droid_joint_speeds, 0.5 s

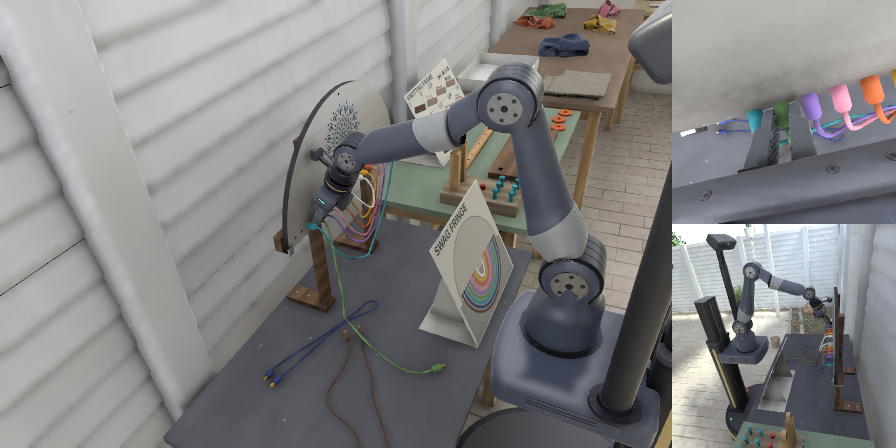R joints -3 28 82 -3 40 6, 623 24 341, 50 0 -87, -2 -100 -1, 13. Torso joints 511. Base. Camera 28 868 1040, 45 -69 -57, -87 -48 -10

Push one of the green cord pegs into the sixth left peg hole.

[0.00, 0.01, -0.01, -0.01, 0.00, 0.01, 0.75, 0.000, 0.000, 0.000, 0.000]
